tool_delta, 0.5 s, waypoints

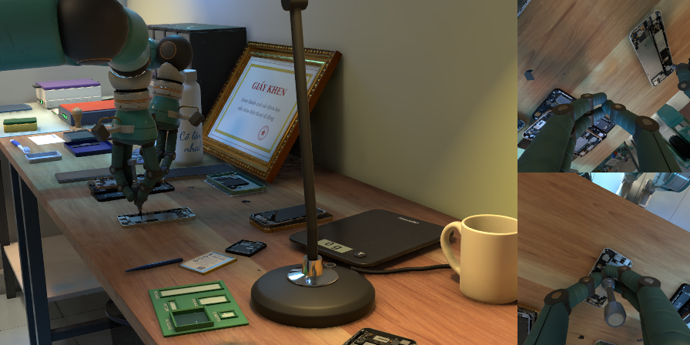R -216 332 1192, 0 100 0, -80 0 60, 3, tips 0 -9 145, 12 9 146, -12 13 145. L -214 336 1347, -20 95 -23, -33 -29 -90, 0, tips 0 6 145, 12 -4 146, -12 -3 146. Base. Camera 391, -1 25 97, 100 2 0

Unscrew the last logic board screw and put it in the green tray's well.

R499498502500500438497t500521489i500489496m500478489 L500500500t500498499i500502499m500502500 B500500500
